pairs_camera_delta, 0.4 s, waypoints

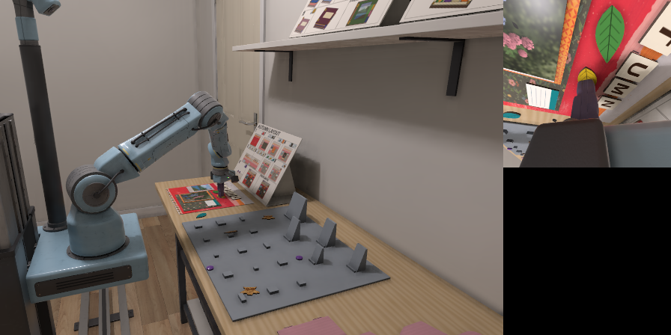R -128 110 1500, 0 96 27, 57 -22 79, 0. Base. Camera 541, 0 -96 -28

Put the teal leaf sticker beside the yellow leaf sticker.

position x=-4 y=-23 z=-18 rotation rx=-0.1 ry=+4.6 rz=+1.4 grip=+19 | base forward=+0 left=+0 turn_left=+0.0
